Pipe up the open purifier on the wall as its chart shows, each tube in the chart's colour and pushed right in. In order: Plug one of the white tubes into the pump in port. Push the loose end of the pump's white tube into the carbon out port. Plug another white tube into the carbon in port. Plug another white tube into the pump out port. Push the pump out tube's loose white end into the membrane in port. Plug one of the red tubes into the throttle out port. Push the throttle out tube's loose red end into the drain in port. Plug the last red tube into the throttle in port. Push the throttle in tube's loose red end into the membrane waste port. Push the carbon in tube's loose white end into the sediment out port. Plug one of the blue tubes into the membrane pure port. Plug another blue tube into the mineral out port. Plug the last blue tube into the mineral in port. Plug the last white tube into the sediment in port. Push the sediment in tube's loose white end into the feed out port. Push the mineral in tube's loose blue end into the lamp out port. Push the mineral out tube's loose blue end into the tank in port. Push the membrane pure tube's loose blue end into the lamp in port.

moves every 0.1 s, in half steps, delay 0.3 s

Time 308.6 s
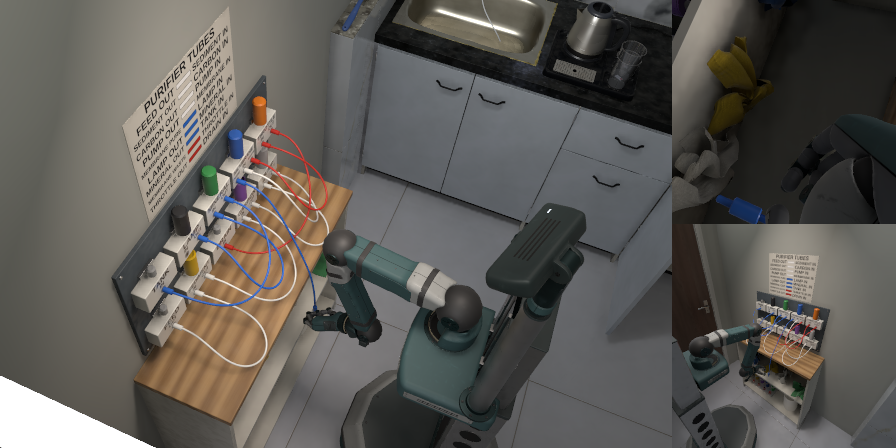C553 R514966510476552582405503470006t518532605i518561607m506544573e527851495

Rt500504499i500495499m500500499
Rt500498502i499503502m500500502
R500500500t500503501i500497501
Ri500497502
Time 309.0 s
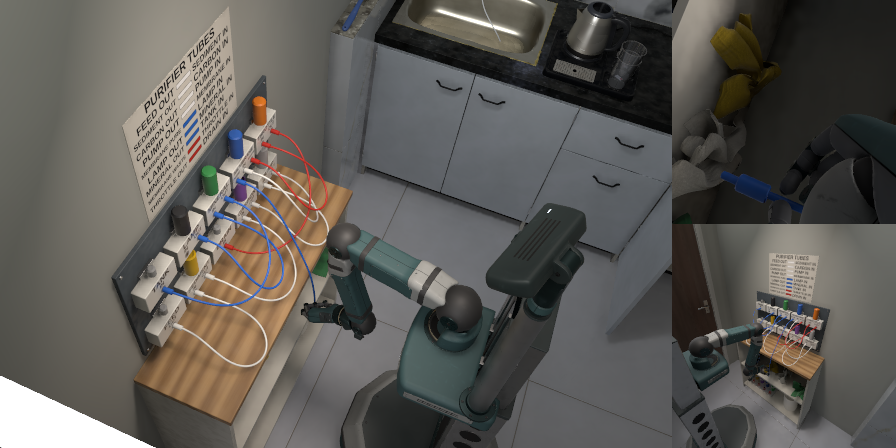C553 R512967517480553582404504474001t518535604i519558606m506543573e529849498

Rt500503501
Rt500503500i501495500
Rt500503500i501495499
Rt500504500i501494499
Rt500505499
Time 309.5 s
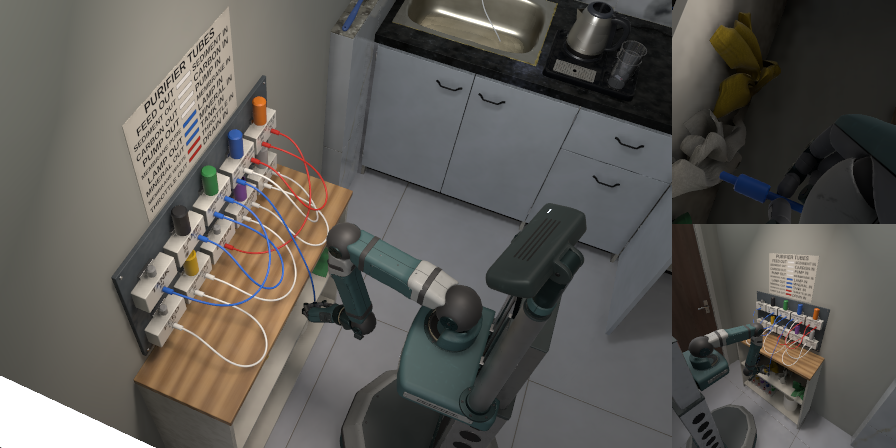C553 R512967517480553582404504474000t518537606i519556608m506543574e529849498

Rt500505497i501494497m500500499
Rt501511493i502489493m500500497
Rt502515490i503486490
Rm500500497
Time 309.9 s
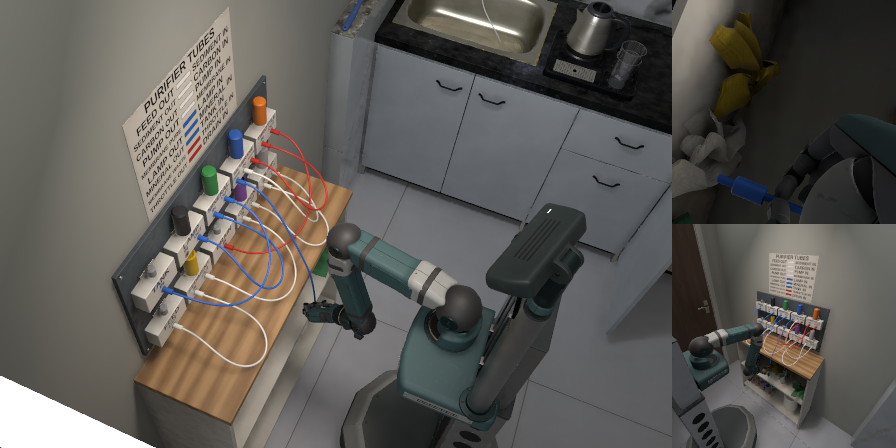C553 R512967517480553582404504474000t518537608i519553610m506543575e529849498

Rm500500497
Rm500500497
Rm500500497
Rm500500497
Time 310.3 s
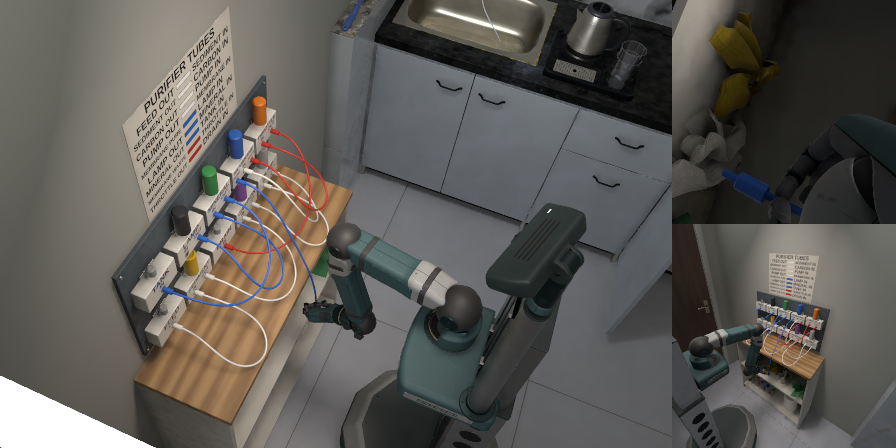C553 R512967517480553582404504474000t518538607i519553609m506543572e529849498

R500494497496502501500m500500497
R507462477474508500500m500500497
R516430452453516499500m500500497
R518414445443522496500
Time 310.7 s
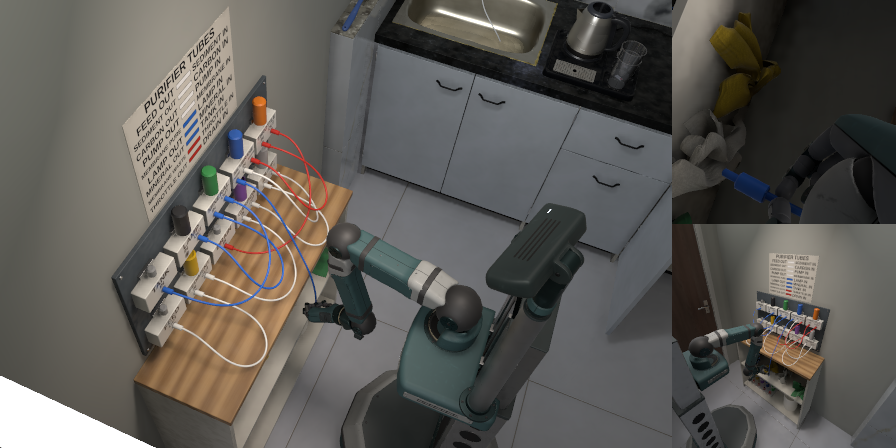C553 R512967517480553582404504474000t518538607i519553609m507543568e529849498

R516414446443528496500m500501498
R513418455443532496500
R509420460447536494500
R506422465449540494500m500501499
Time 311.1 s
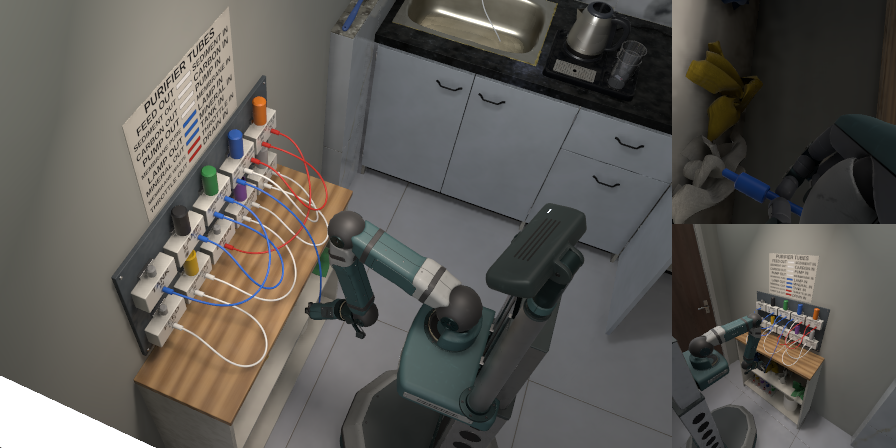C553 R515956508489574566401500484000t518538607i519553609m507543564e529829494

R505426468451544493500
R504428469455544492500
R501426469457546491500
R501424469459548489500
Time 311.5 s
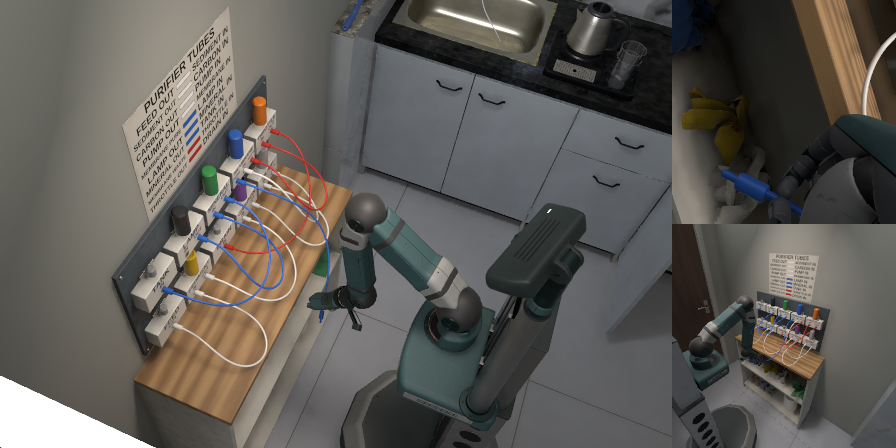C553 R518939498505594533401502510000t518538607i519553609m507545563e539800485

R500420467461550490500
R493416465464552490500
R486410463467552490500
R476402460469554493500
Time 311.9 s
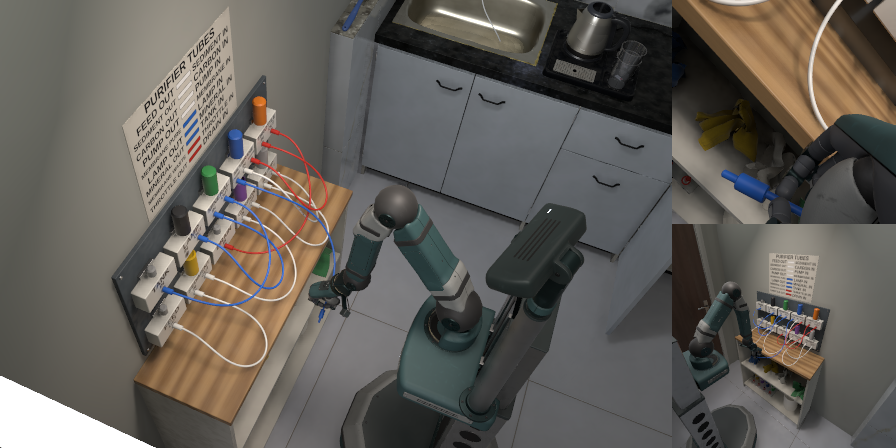C553 R519924490517599498410516540000t518538607i519553609m507545563e554781474

R465394459473556498500
R455392459477554503500
R447392458481550508500
R439394459483546511500
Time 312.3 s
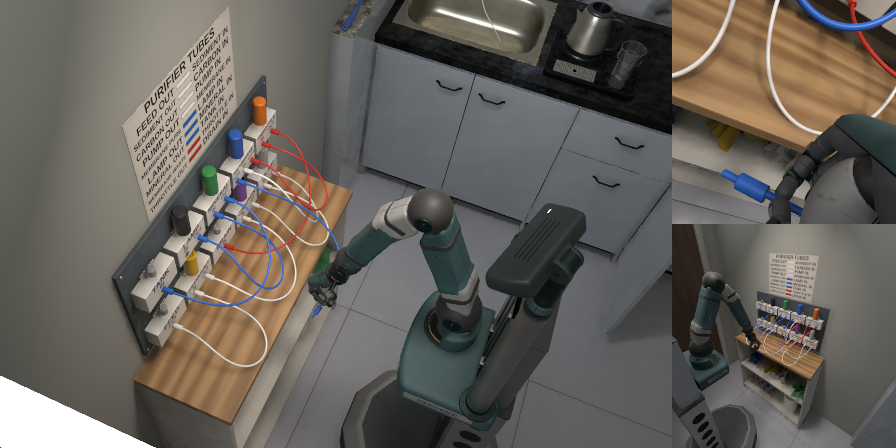C553 R516904481515593467433534566000t518538607i519553609m507545563e571770463

R435396459484544515500
R432396459482542516500
R432398459482542516500
R429402462481544518500
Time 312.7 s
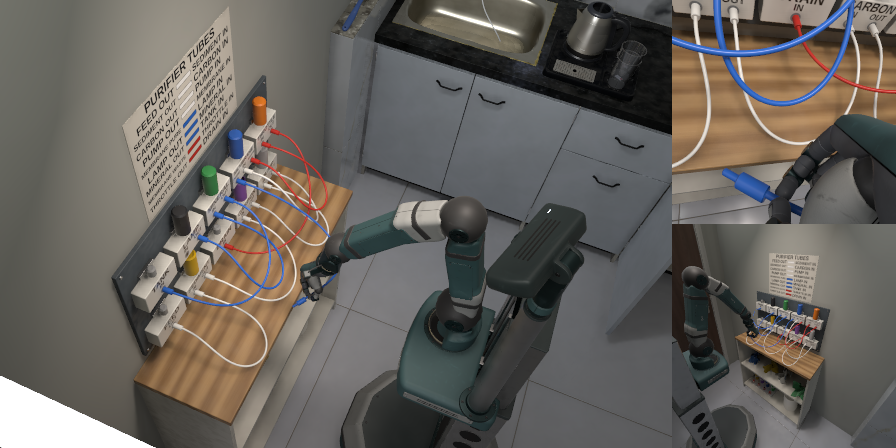C553 R505881472495587452459542581000t518538607i519553609m507545563e586765454

R424408468478546517500
R412430482477548516500
R402458501477548513500
R399492521479544509500
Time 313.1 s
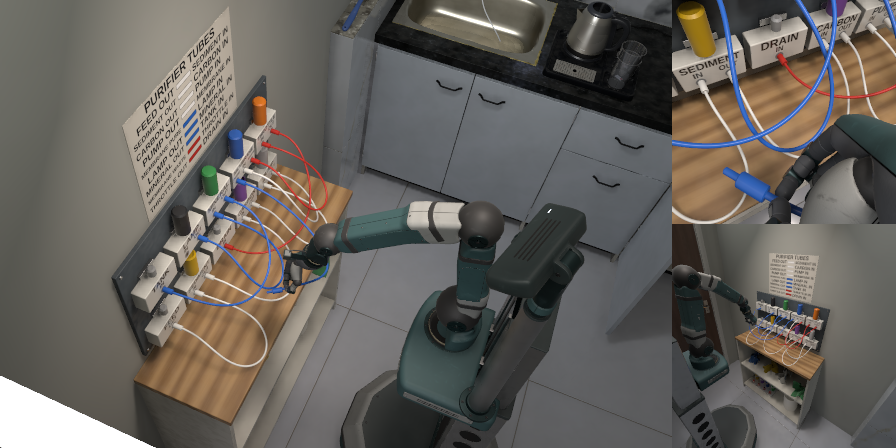C553 R490859464468578447480549585000t518538607i519553609m507545563e593764451

R403518535482540506500
R408532542484538505500
R412534544485534504500
R422526541490524503500
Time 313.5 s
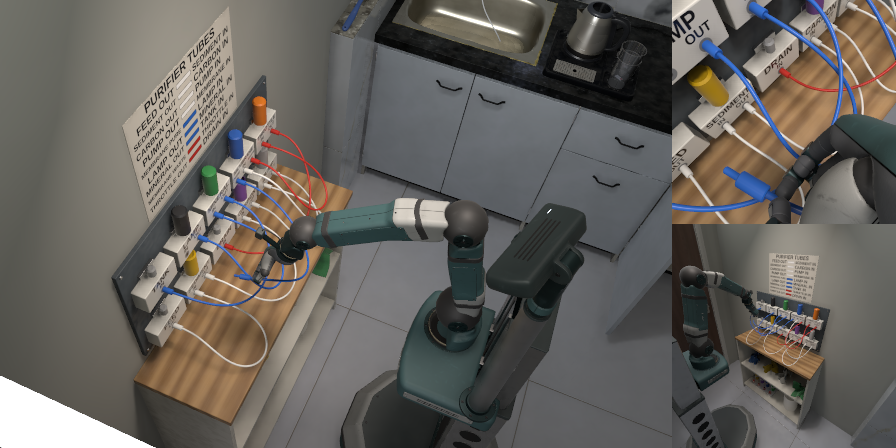C553 R469848464444566450503562578000t518538607i519553609m507545563e582766453

R436518535495514504500
R448508528497508502500
R457504523
R474502515
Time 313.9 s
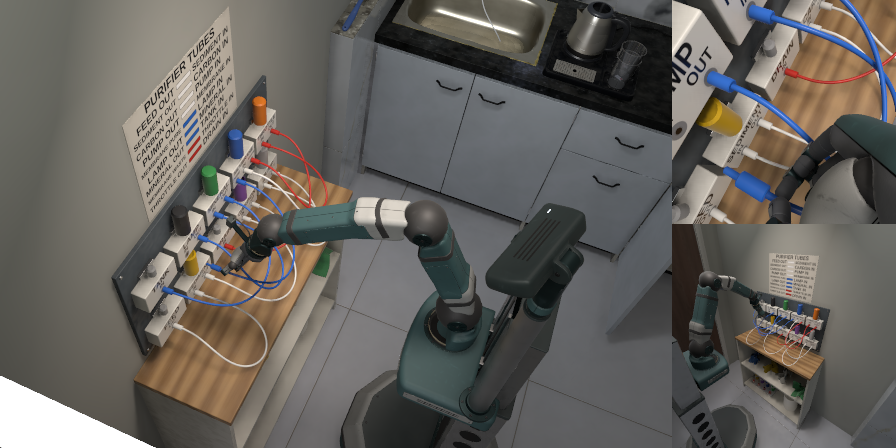C553 R449854473432560458520570569000t518538607i519553609m507545563e563772457

R491502507501500502500
hold
hold
hold
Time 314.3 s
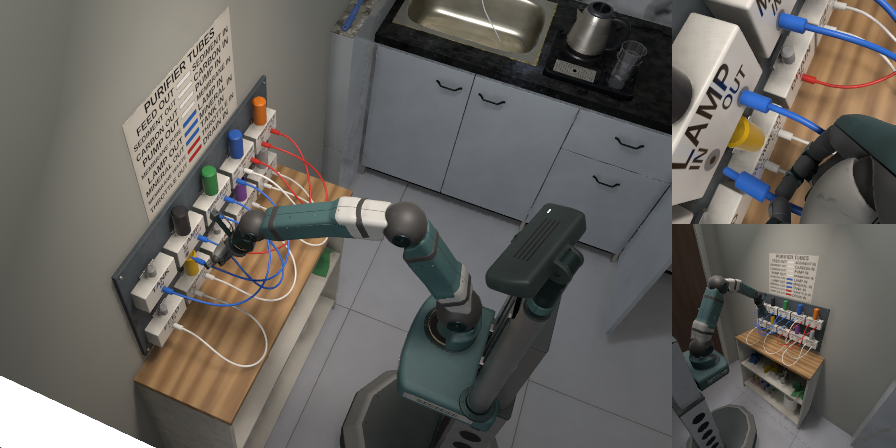C553 R440856477430559461522571567000t518538607i519553609m507545563e555777459

hold
hold
hold
hold
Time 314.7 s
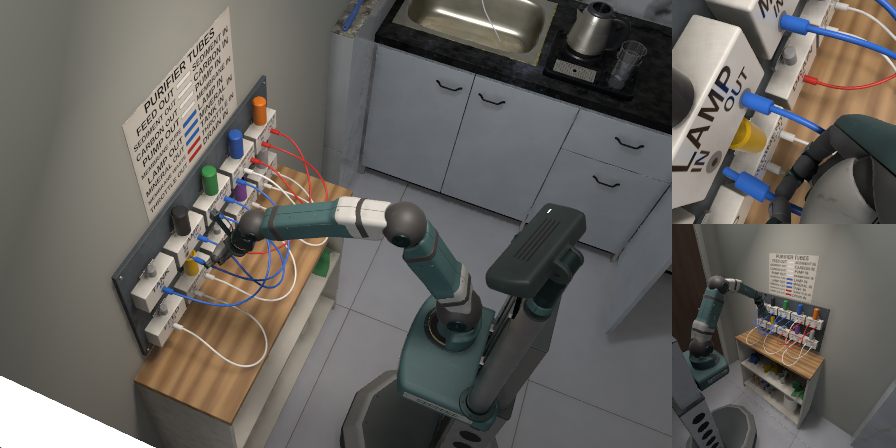C553 R440856478430559461521571568000t518538607i519553609m507545563e555777459

R498498501
R494496505
R491498507
R491500507
R491500505
R491498505
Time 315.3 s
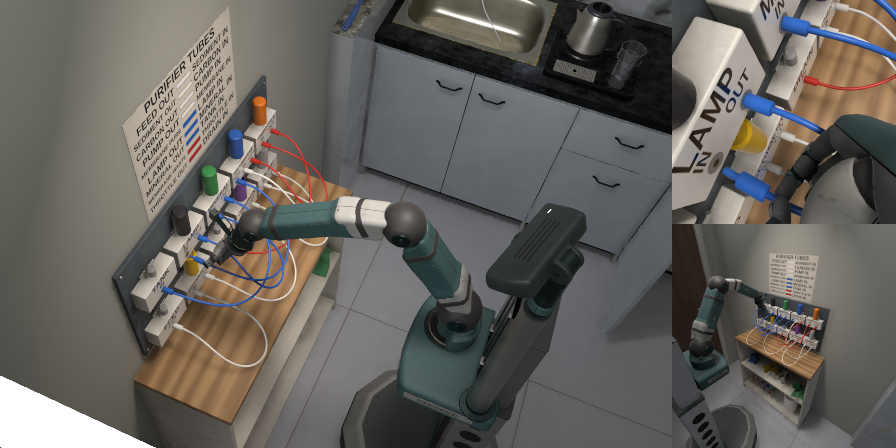C553 R439855478430559461521571568000t518538607i519553609m507545563e555777459

R493498508
R496500508
R495500507500500500500
R491500505
